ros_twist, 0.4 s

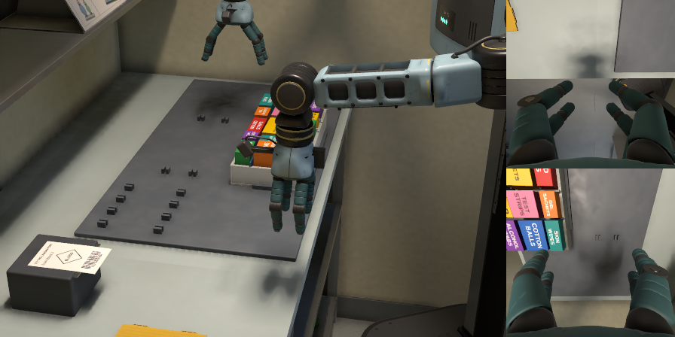R 453 -411 181, 0 0 -100, 87 -50 0, 112, tips 19 -66 131, 19 66 131, -19 66 131, -19 -66 131. L 559 259 135, 0 0 -100, -51 -86 0, 49, tips 19 33 131, 19 -32 131, -19 -32 131, -19 32 131. Base. Camera 992 1365 810, -28 -85 -45, -95 31 0

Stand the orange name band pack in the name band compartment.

finished: true
